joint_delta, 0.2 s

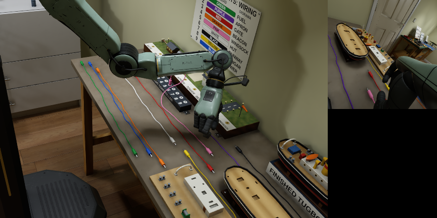R joints 24 37 64 -41 -111 112, 566 -375 83, 6 -15 -99, -82 -57 4, 14, tips 22 33 128, 23 80 131, 8 53 89, -14 48 80. Torso joints 659. Base. Camera -91 -1141 916, 41 69 -60, 89 -44 10

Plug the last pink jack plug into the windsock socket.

R500501508498493493499t500500500i500500500m500500500r500500500 T475 B500500500
